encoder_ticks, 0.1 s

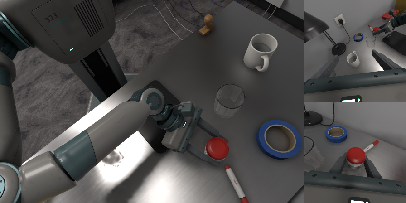R joints 92 18 -103 113 -146 68 88, 682 71 33, 72 31 -62, 39 -92 0, 61. L joints 8 77 42 142 -87 86 20, 444 393 252, 75 -26 -61, -43 -89 -15, 128. Torso joints 641. Camera 704 -86 638, -40 18 -90, 63 76 -14
3099,2252,880,3329,389,2823,3051,61,2137,2920,2526,3668,1061,3030,2277,128,641

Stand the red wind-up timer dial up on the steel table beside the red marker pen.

3096,2252,879,3328,385,2823,3051,51,2136,2920,2526,3668,1061,3030,2277,128,641
